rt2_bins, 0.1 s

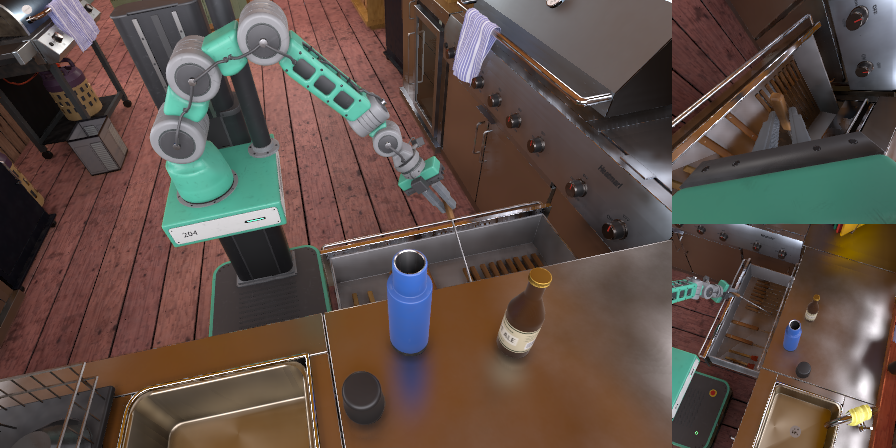R 168 616 752, 26 55 -79, 32 73 61, 19. Camera 904 281 1523, -70 3 -71, 17 98 -13

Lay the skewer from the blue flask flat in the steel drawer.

0 128 128 126 128 128 128 253
